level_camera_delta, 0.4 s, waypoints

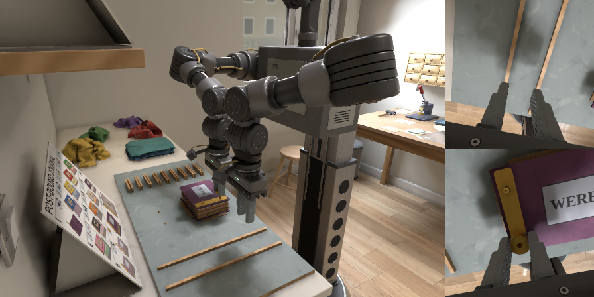R -17 457 808, 0 100 1, -47 -1 88, 22. L 53 419 615, 0 100 0, -47 0 88, 29. Base. Camera 1371, 0 36 93, 100 1 0

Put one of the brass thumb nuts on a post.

R501504498499500500478 L500500501 B500500500
